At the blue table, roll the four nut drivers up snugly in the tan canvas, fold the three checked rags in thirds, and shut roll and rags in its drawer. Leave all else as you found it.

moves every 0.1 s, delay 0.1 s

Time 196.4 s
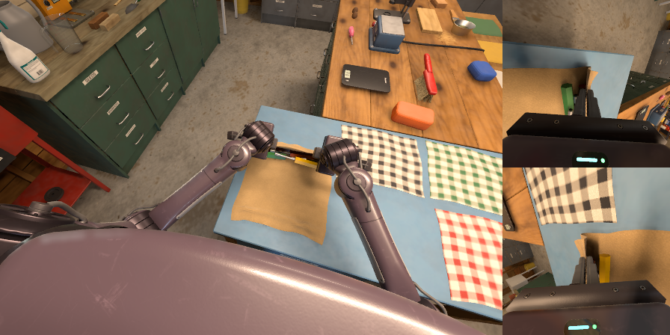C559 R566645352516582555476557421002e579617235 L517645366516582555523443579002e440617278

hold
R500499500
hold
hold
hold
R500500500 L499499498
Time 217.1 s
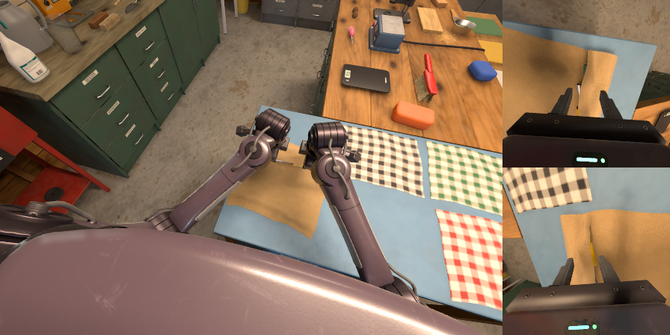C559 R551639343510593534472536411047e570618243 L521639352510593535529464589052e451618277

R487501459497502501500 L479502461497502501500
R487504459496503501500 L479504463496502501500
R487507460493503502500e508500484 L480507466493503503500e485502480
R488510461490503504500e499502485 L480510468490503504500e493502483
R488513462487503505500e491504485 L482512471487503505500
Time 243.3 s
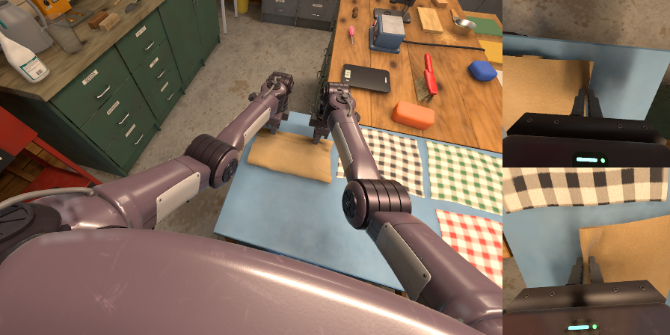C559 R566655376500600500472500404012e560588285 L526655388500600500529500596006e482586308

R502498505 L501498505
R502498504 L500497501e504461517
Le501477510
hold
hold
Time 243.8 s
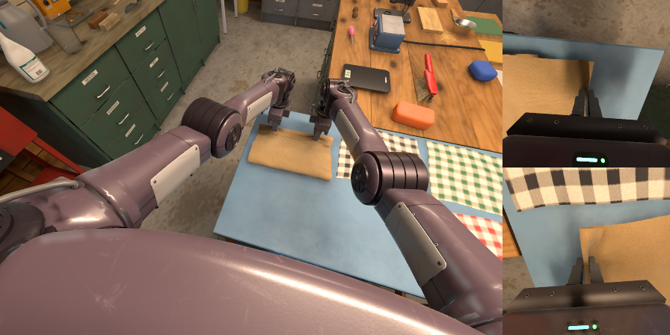C559 R567655379500600500472500404012e561576291 L527655391500600500529500596006e485569315

hold
hold
hold
hold
R499497495500500500511 L498498495500500499514
hold
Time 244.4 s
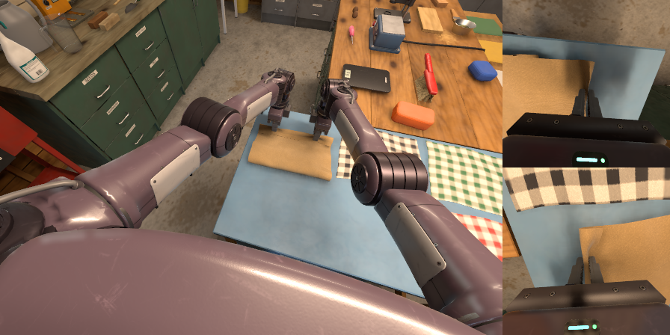C559 R567655379500600500472500404012e561576291 L527655391500600500529500596006e485569315

hold
L497497494
R500498494
hold
R500497494501500500511 L497498495501500500515
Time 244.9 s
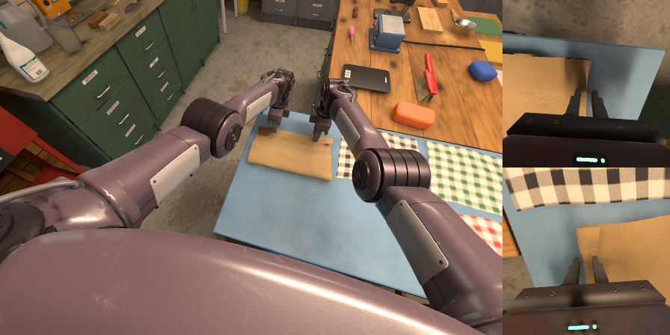C559 R567655380500600500472500404023e561574292 L527655391501600500529500596020e485570315

R501496493502501499500 L497497496502499500500e496525491
R500494490503501499515 L497493492503499499515
R499490489503500499500 L496491488503500499500
R499486491504500499518 L496488489504500499518
R499481492504500499500 L496483491504500499500
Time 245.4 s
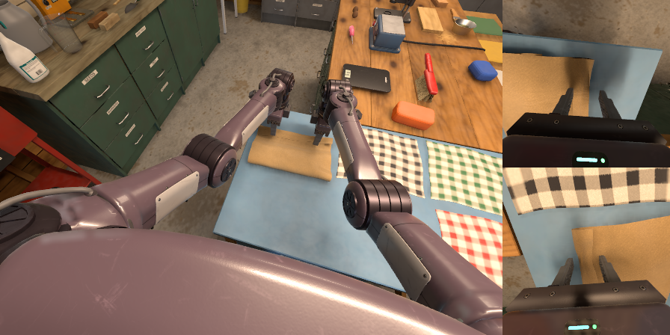C559 R567652377501600504472504404056e560588284 L527652389502600504528495596055e481586308

R498478491503500499518 L497478491503500499519
R495477487502501499500 L497476486502500499500
R492479481501500500516 L496480479501500500516
R487486473499500500500 L494487471499500501500
R484494467497500501515 L494494464497500501515
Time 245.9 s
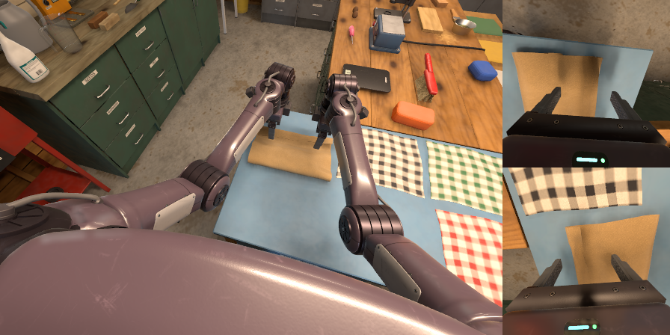C559 R564641370503600508471509405096e560599276 L525641381503600509528491596096e477598300

R483499465496500501500 L494499461496500501500
R482500466496500501500 L495500461496500501500
R482501466496500501500 L495501462496500501500
R483501466496500501500 L495501463496500501500
R488500477497500501500 L496500475497500501500
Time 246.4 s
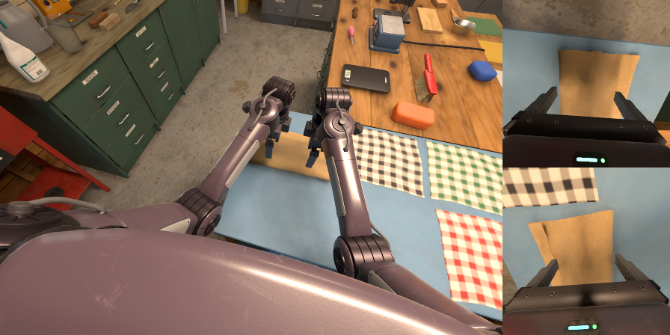C559 R554641351501600502471502404110e558609264 L522641360501600502528497596110e472609288

L498500491
R499500499
hold
hold
hold
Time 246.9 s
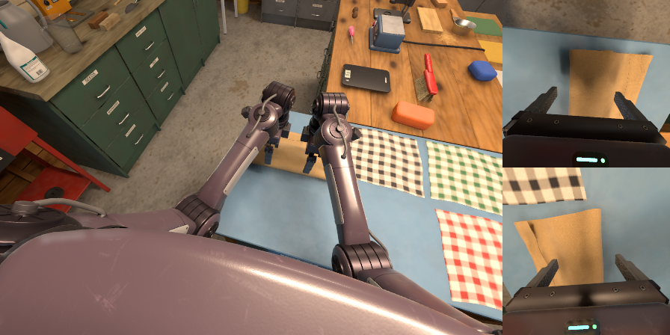C559 R552641348500600500471500404110e558611260 L521641357501600500528500596110e471611285

hold
hold
R501507502 L500507502
R502514504 L501514504
R501516504 L502515504
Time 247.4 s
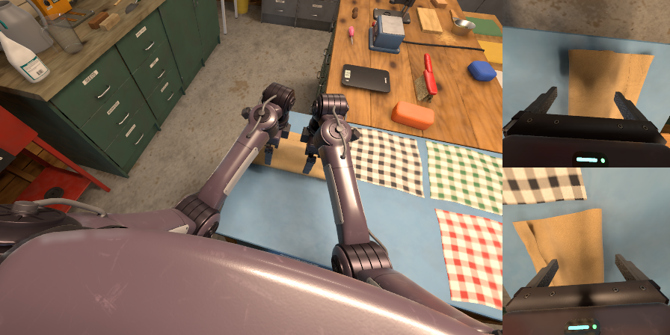C559 R552643348500600500471500404110e558611261 L522643357500600500528500596110e471611285

R501514503 L501513502500500501500
R500512500 L500512500
R500511499 L499512499
R500511499 L499511499
R500511499 L500511499
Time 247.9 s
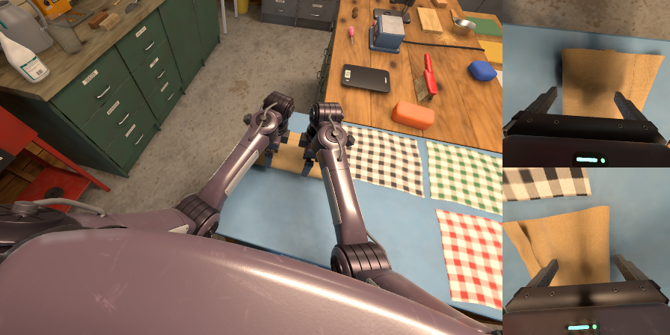C559 R553651350500600500471500404110e557611260 L522651358500600500528500596110e471611285

R499511499 L500511499
R500510499 L500510499
R500505499 L499506499
hold
hold
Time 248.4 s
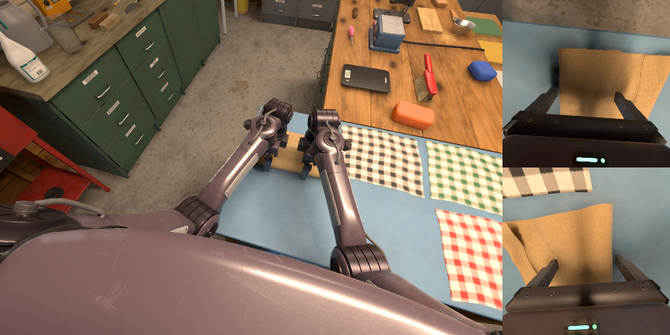C559 R553656350500600500471500404110e557612259 L522656358500600500528500596110e471612284

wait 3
R499500500
hold
R500499499
hold
hold
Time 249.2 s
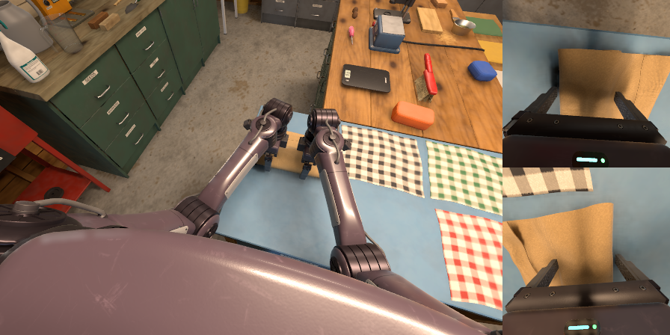C559 R552656350500600500471500404110e557612260 L522656358500600500528500596110e471612284

hold
R500499499500500500497 L500499499500500500497
hold
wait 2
L499499499500500500497
hold
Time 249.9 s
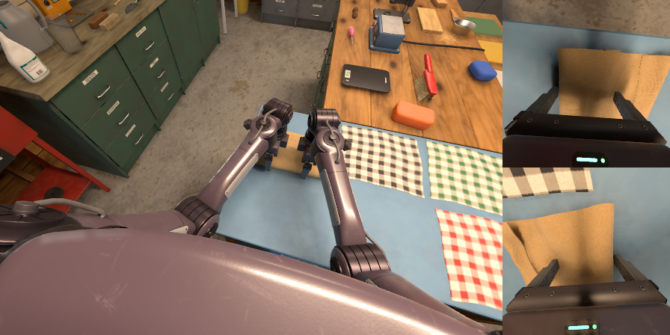C559 R553656350500600500471500404107e557612260 L522656358500600500528500596107e471612284

R499500498501500500497 L499500498500500500497
R499500497 L499500497
R499499496500500500497 L499499496500500500497
R499499496 L499499496
R499499496500500500497 L499500496500500500497
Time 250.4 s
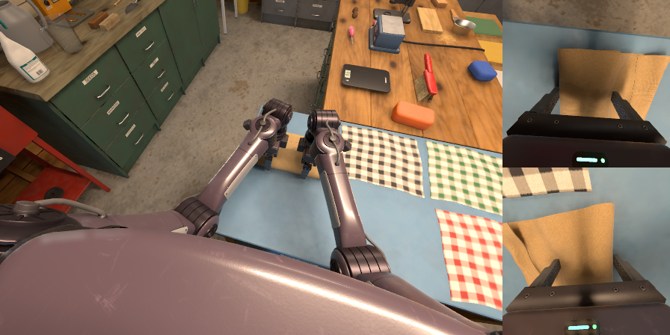C559 R552656349500600500471500404101e557612259 L522656358500600500528500596098e470612284

R499499496 L499500496
R499500496500500500497 L499500496500500500497
R499500496 L498500496
R499499497500500500497 L498500496500500500497
R499499497 L499500496
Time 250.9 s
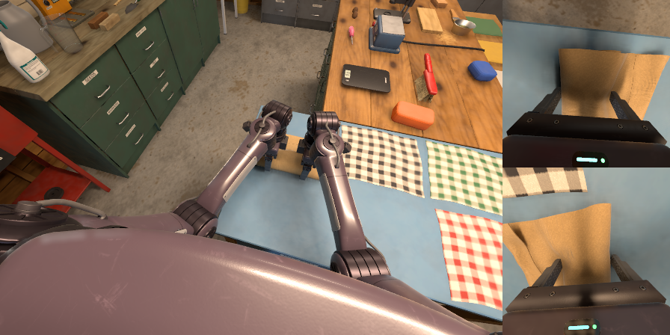C559 R552656348500600500471500404095e557613257 L521656356500600500528500596092e470613282

R499499496500500500497 L499500496499500500497
R499499496 L499499496
R499500496500500500497 L499499496500500500497
R499500496 L499500496
R499499496500500500497 L498500496500500500497
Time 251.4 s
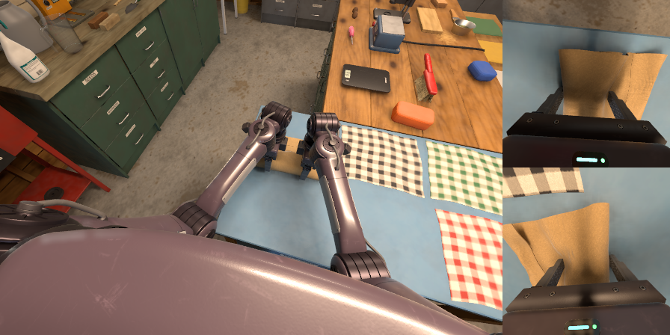C559 R551656346500600501471501404086e557614256 L521656355500600500529500596084e469613281

R499499496
R499500496499500500497 L499500497500500500497
R499500496 L499499496
R499499497500500500497 L499499496500500500497
R499499496 L499500496
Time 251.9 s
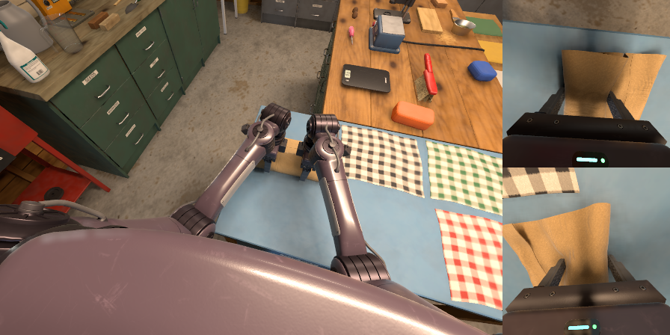C559 R551656345500600500471500404081e557614255 L521656354500600501529499596079e468614280

R499500496500500500497 L499500497499500500497
hold
R500499499500500500497 L499499499500500500497
hold
R500499499500500500497
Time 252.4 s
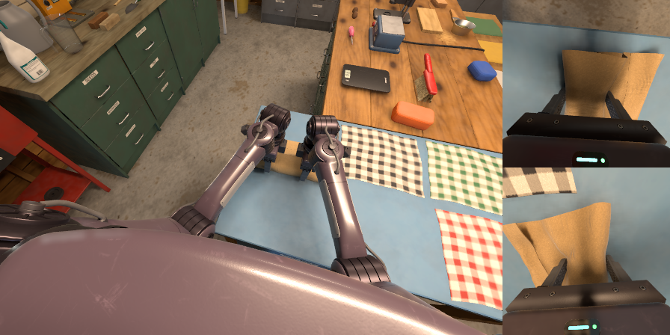C559 R551656344500600500471500404073e557615254 L521656353500600500529500596072e468614280

hold
R500500499500500500497 L500500499500500501497
hold
R500500499500500500497 L499499499500500500497
hold
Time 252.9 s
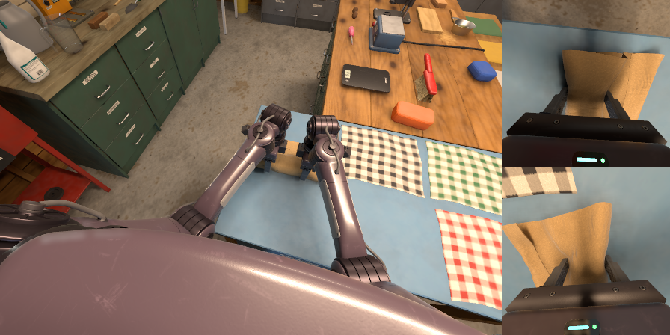C559 R551656344500600500471500404068e557614254 L521656353499600500529500596069e468614280

R499500499500500500497 L500499499500500500497
hold
R500500498500500500497 L500500499500500500497
hold
R500500499500500500497 L500499499500500500497
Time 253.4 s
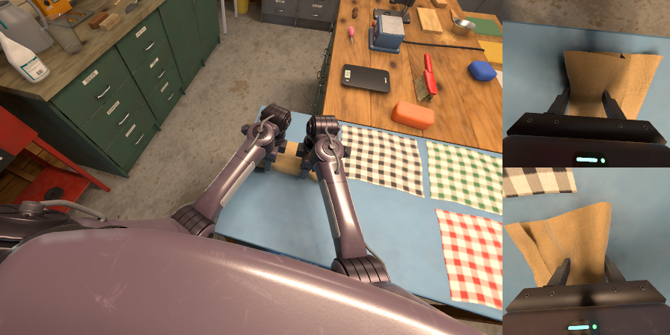C559 R551656344500600500471500404060e557615254 L520656353500600500529500596060e468614280

hold
L500499499500500500497
hold
L500499499500500500497
hold
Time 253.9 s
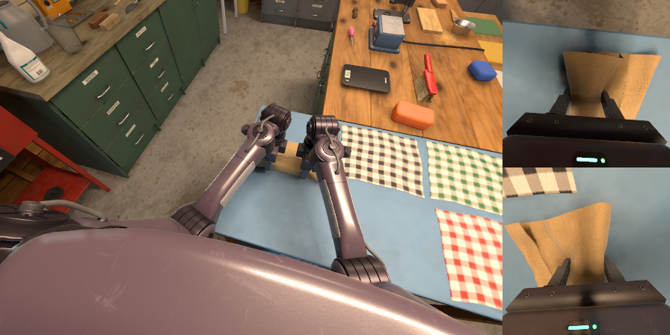C559 R551656344500600500472500404059e557615254 L521656353500600500529500596056e468614280

hold
hold
R500500499500500500497
hold
hold
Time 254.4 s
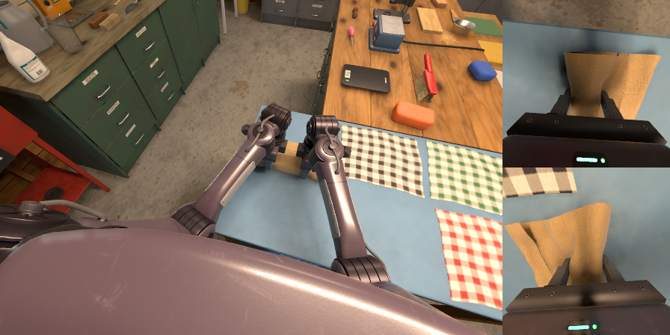C559 R551656344500600500472500404058e557615254 L521656353500600500529500596053e468614280

hold
hold
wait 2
L499500499500500500497
L499500499500500500496
L499499499500500500508
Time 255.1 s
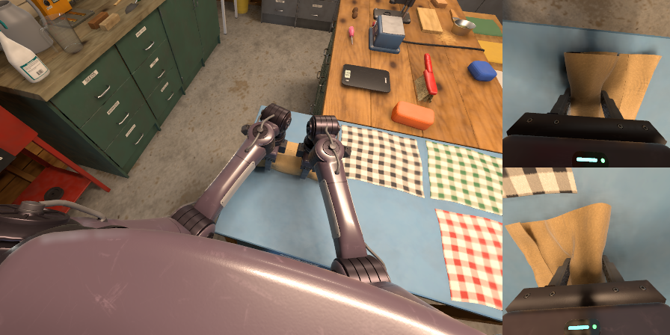C559 R551656344500600500472500404056e557615254 L521656353500600500529500596053e468614280

hold
L500500499
L500500498500500500497
hold
hold
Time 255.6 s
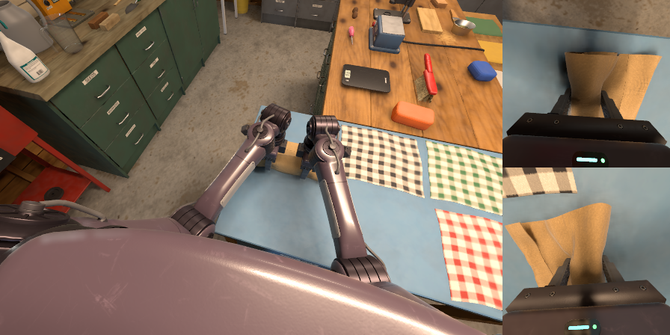C559 R551656344500600500472500404057e557615254 L521656353500600500528500596052e468614280

L500499499500501500508
hold
hold
hold
hold
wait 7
